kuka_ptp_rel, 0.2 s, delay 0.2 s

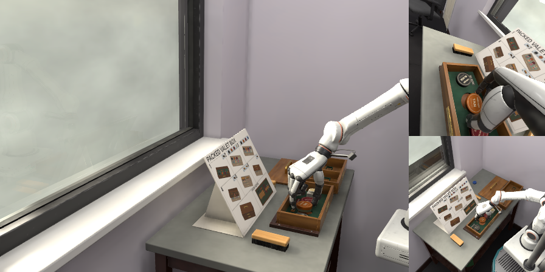R joints -9 -6 136 41 41 -99, 453 177 42, 0 0 -100, 54 84 0, 43, tips 21 22 177, 21 110 178, 9 62 106, -14 57 94, -30 55 85. Torso joints 367. Base. Camera -90 1534 703, 58 -77 -27, -80 -60 1

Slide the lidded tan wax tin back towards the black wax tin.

GRIP(32.8)
SET_thumb({thumb_x -0.1, thumb_y 7.3, thumb_z 0.0})
SET_index({index_x 0.0, index_y -6.2, index_z 0.0})
